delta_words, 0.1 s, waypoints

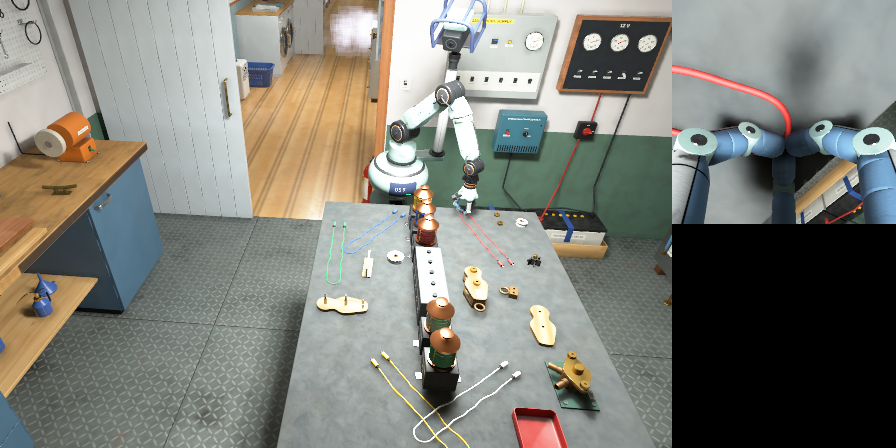R 641 1196 1845, 1 100 0, 0 0 100, 3, tips 0 -8 133, 9 5 133, -9 5 133. Base. Camera 1196, 1 57 82, 100 -1 0

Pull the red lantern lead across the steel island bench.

R up 19 near 2 tipaway 0 close 3t500506496i492495494m509495494 B501500500
